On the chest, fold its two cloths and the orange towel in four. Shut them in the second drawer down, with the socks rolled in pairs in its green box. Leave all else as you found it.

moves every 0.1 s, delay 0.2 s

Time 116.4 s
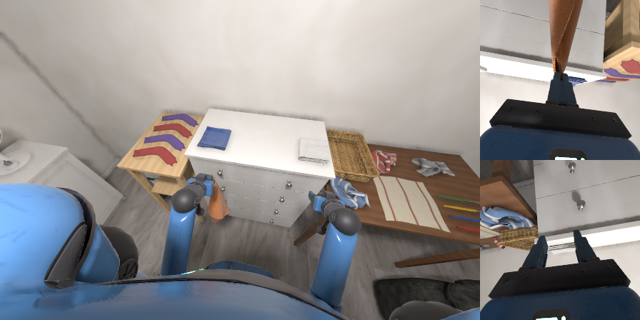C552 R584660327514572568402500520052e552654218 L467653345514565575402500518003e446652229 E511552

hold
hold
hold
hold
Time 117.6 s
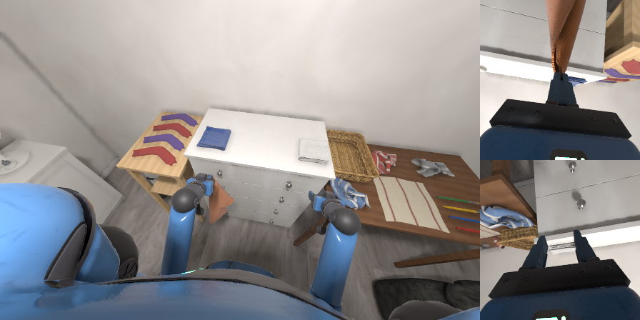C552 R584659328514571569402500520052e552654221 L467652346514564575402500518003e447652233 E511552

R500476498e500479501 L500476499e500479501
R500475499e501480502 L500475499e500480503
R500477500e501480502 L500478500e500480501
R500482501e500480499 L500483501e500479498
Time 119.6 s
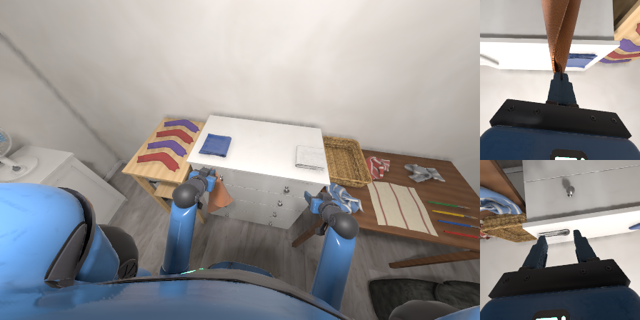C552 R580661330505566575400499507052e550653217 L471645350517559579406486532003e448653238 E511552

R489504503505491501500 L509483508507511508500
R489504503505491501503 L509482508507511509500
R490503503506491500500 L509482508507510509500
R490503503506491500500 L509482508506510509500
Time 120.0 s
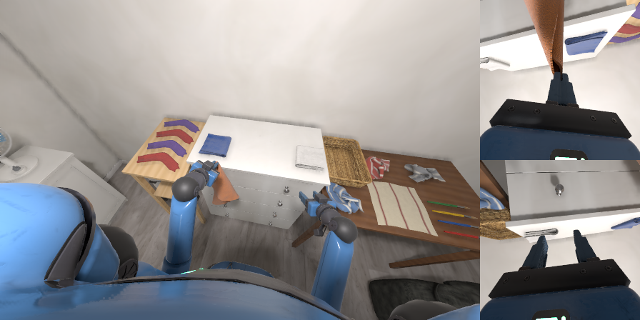C552 R575663331493559580400498493052e548653214 L475637354524554581416470545003e449654245 E511552

R490503503505491500500 L510482507506511509500
R489503503505491500500 L509482507507511508500
R490502504505491501500 L509483506507510508500
R490503503505490501500 L509482506507510509500
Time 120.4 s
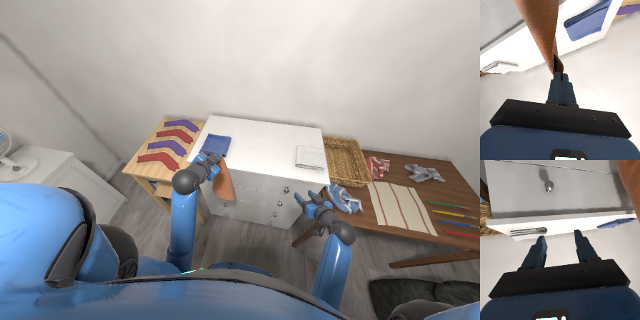C552 R570665333481553583402499479055e547652214 L479629358529550582429454554003e450655253 E511552

R490502502505490502500 L509482506507510509500
R490502502504491503500 L509482505508509509500
R490502503504491503500 L509482505509508509500
R490502503504491503500 L509482505509508509500
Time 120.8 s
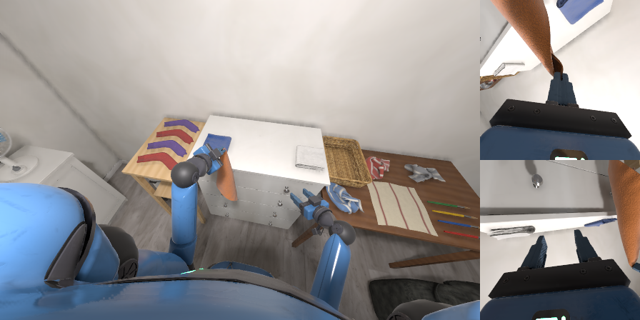C552 R566666334468545583407499464055e547653216 L483622361536546581445440558003e452655261 E511552

R490502502504491502500 L509482505509508509500
R490502502504491503500 L509482505509508509500
R490502502503491503500 L509482504509508509500
R491501502503491503500 L509482503509508509500
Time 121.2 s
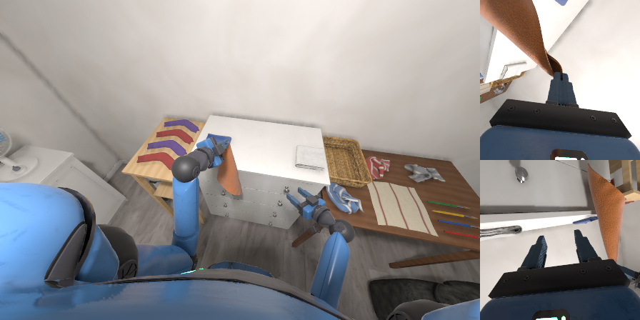C552 R560667335453538580413498450055e549654220 L487613363540539583464424554003e454654269 E511552

R490501502504491503500 L509481503510508509500
R491501502504491503500 L510482503510508509500
R491501502504491502500 L510482503509508509500
R491501502504491502500 L510482503509508509500
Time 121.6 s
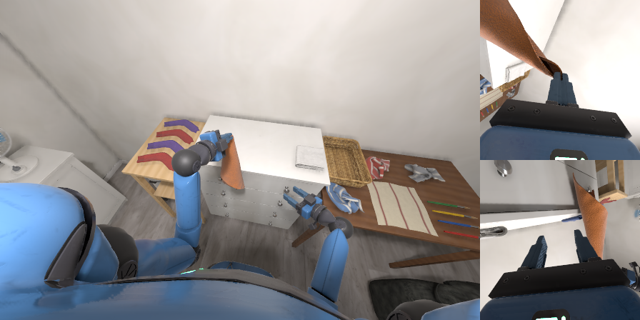C552 R557668336443532575420497440055e551654223 L491606365545534583479414547003e455653274 E511552

R491501503504490503500 L510482502509508509500
R491501502503490503500 L510482502509508509500
R492500502503491503500 L510482502509508509500
R492500502504492503500 L509482501509508508500
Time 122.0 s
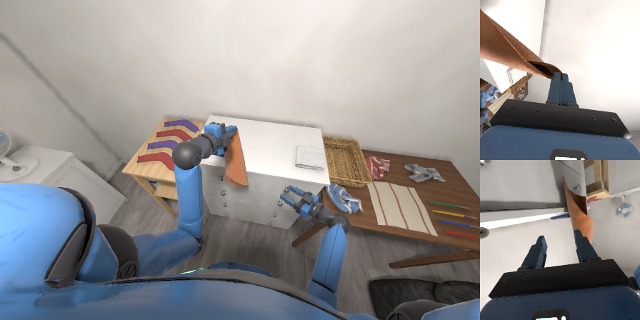C552 R553668337431525568430498429055e554655228 L495598366550530581497407536003e457651281 E511552

R494500501503493502500 L507486500507506507500
R496500501502495501500 L505490500505504505500
R498500500501497501500 L503494500
L501498499501501501500
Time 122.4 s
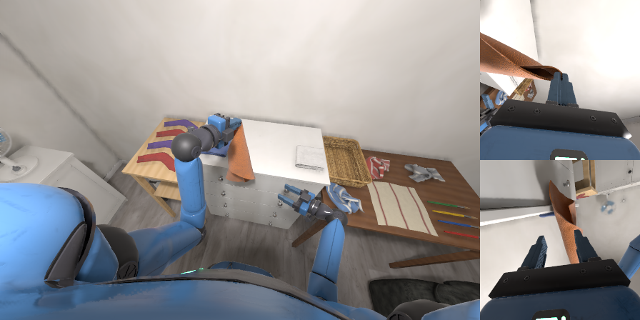C552 R549669338422519560439500421055e556655233 L499591367556526579513404523003e459648288 E511552

R500499500
hold
hold
hold
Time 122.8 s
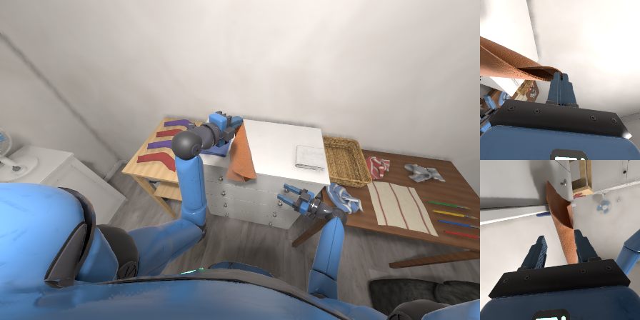C552 R549669338420517558441500419055e557655234 L500589367557526578515403521003e459647289 E511552

hold
L500499500
hold
hold
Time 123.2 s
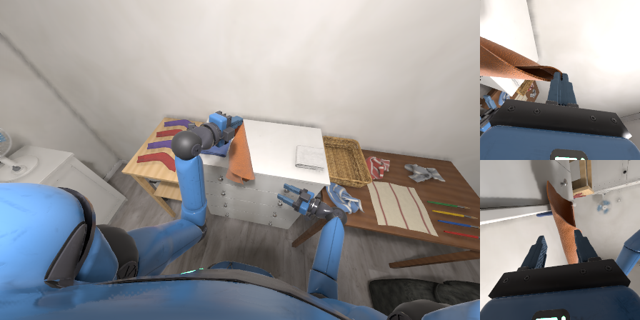C552 R549669338420517558441500419055e557655234 L500589367557526578515403521003e459647289 E511552

hold
hold
hold
hold
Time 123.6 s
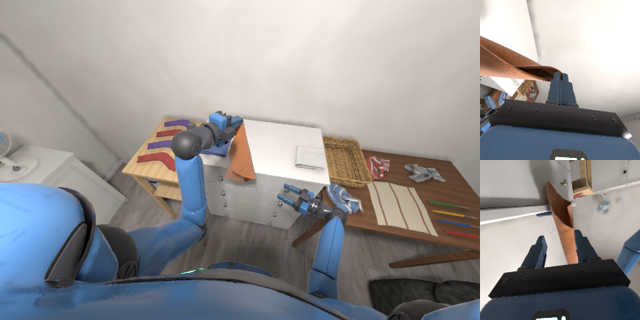C552 R549669338420517558441500419055e557655234 L500589367557526578515403521003e459647290 E511552

hold
hold
hold
hold
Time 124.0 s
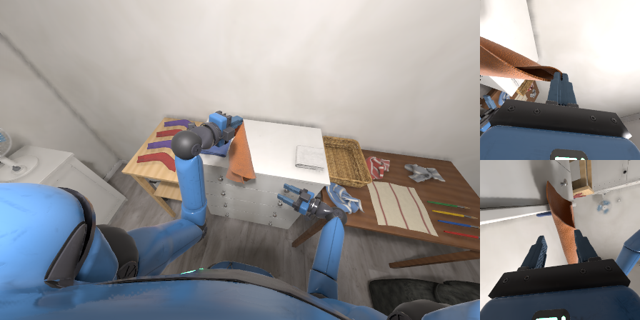C552 R549669338420517558441500419055e557655234 L500589367557526578515403521003e459647290 E511552

hold
hold
hold
hold
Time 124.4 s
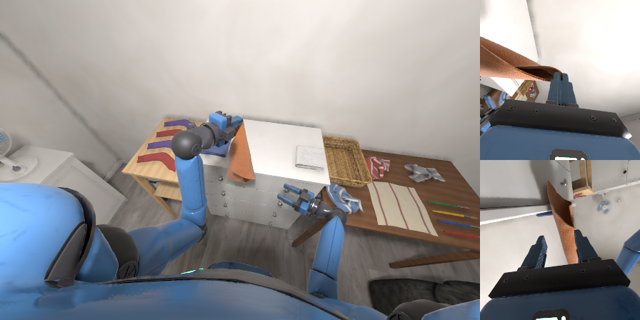C552 R549669338420517558441500419055e557655234 L500589367557526578515403521003e459647290 E511552

hold
hold
hold
hold
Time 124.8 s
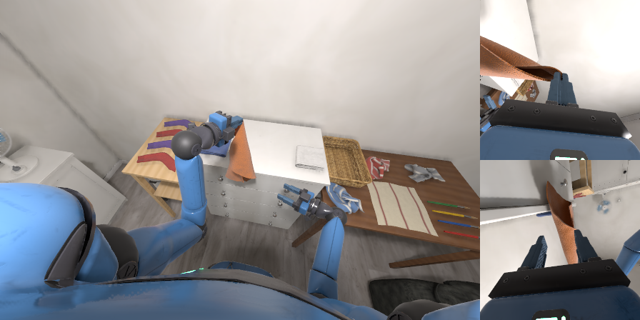C552 R549669338420517558441500419055e557655234 L500589367557526578515403521003e459647290 E511552

hold
hold
hold
hold
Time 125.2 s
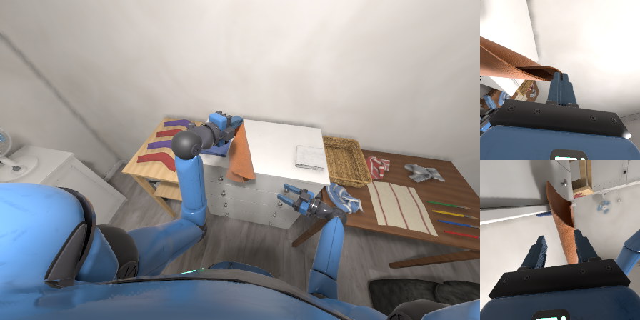C552 R549669338420517558441500419055e557655234 L500589367557526578515403521003e459647290 E511552

hold
hold
R494506499501500501500
R488512500502500503495
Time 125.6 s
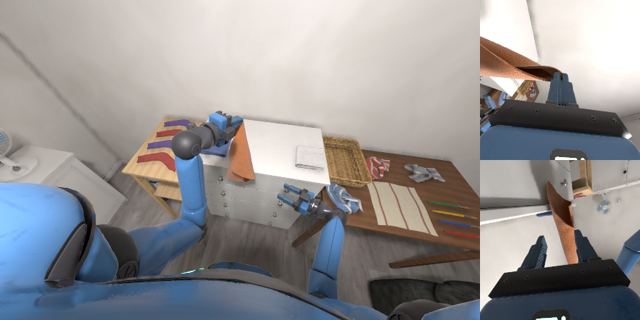C552 R549669338420517558441500419055e557655234 L500589367557526578515403521003e459647290 E511552

R482517501503500505500
R477520502504500506492
R476520503505500506500
R476517504505499506497
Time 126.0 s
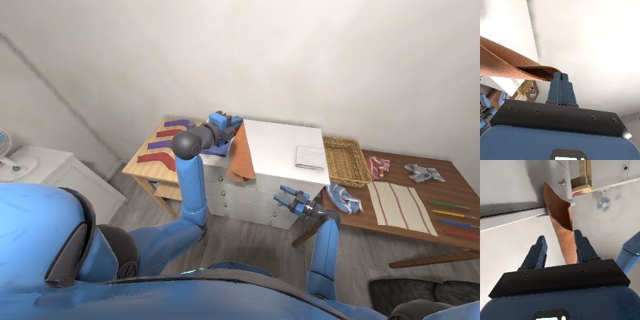C552 R544673339420512558441500419050e557655233 L500589367557526578515403521003e459647290 E511552

R476514506504499506500
R475511507504500506497
R475507507505500506500
R476503508505500506500
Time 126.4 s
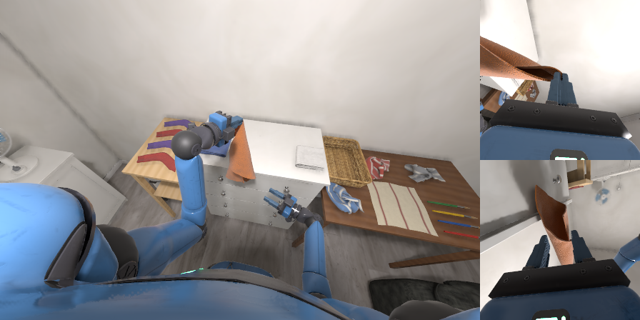C552 R531682341418499558442500418041e557655236 L500589367557526578515403521003e459647290 E511552

R476500510504500506500
R476498512504500506500
R476496515504500506500
R477495516504499505497
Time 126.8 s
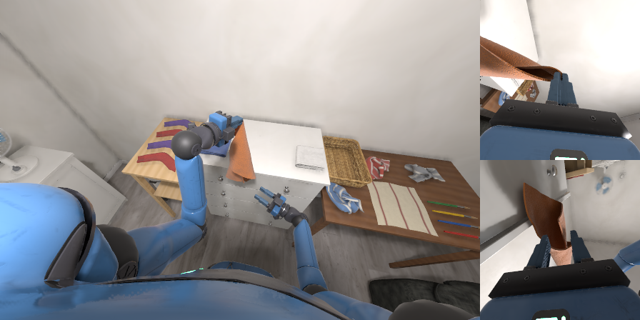C552 R522683345419488557442500418041e558655240 L500589367557526578515403521003e459647290 E511552

R481495515503500504500
R487495511503500503500
R494497505502500502500
R498499501
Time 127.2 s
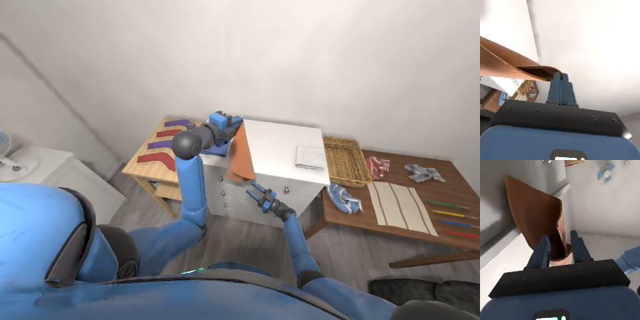C552 R512682351420478556442500418041e557653250 L500589367557526578515403521003e459647289 E511552

hold
hold
hold
hold
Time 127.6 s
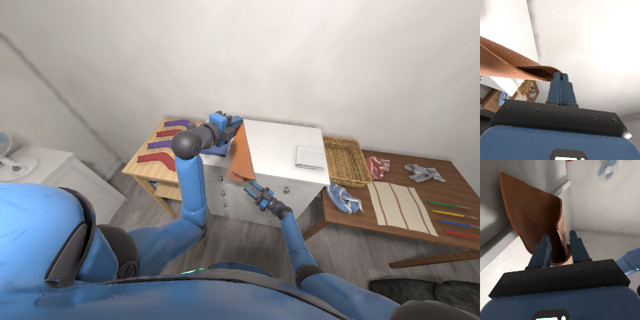C552 R510681353421476556442500418038e556653252 L500589367557526578515403521003e459647290 E511552

hold
hold
hold
hold
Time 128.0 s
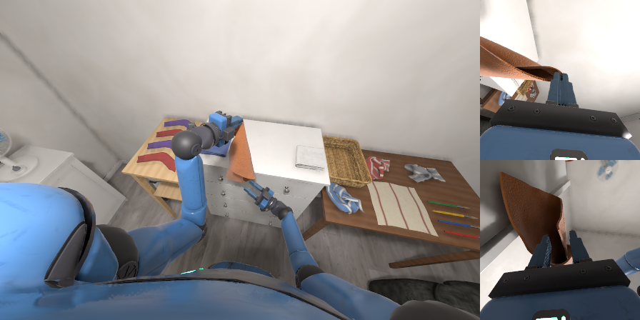C552 R510681353421476556442500418038e556653252 L500589367557526578515403521003e459647289 E511552

hold
hold
hold
R497499502
R494498504
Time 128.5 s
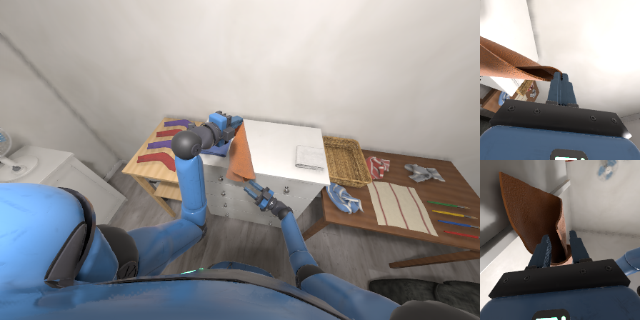C552 R510681353421476556442500418038e556653252 L500589367557526578515403521003e459647290 E511552

R490497507
R488497509
R487496510499500500500
R487496509
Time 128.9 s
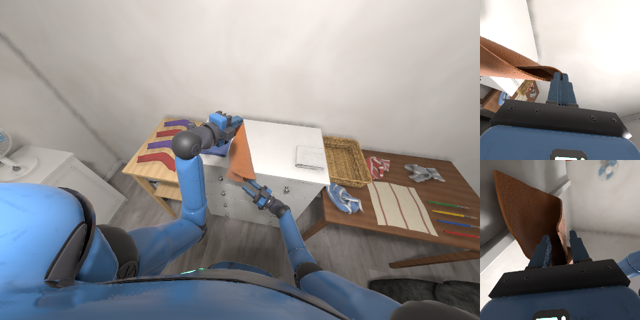C552 R507680355421476556442500418038e556652254 L500589367557526578515403521003e459647290 E511552

R489497507
R493498505
R496499503
hold
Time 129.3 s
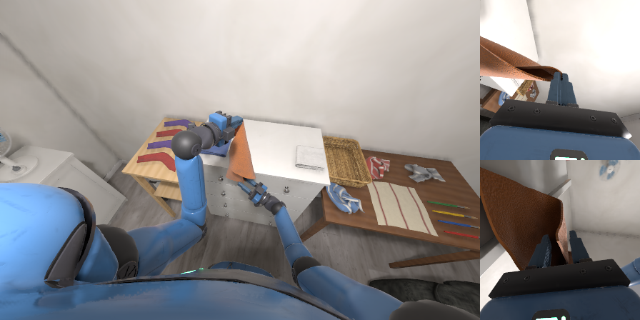C552 R502679359421476556442500418038e554651258 L500589367557526578515403521003e459647289 E511552

hold
R501500499500500500478
hold
hold
hold
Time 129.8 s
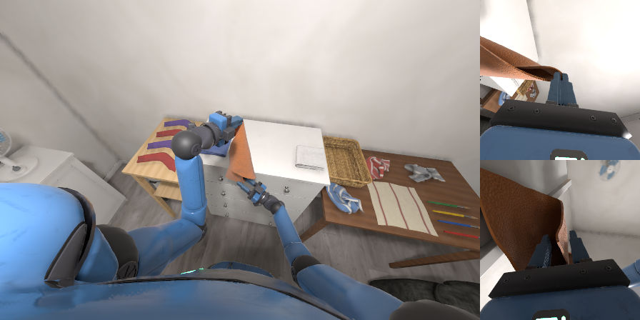C552 R501679360421476556442500418038e554651259 L500589367557526578515403521003e459647290 E511552

hold
hold
R500499500500500500484
hold
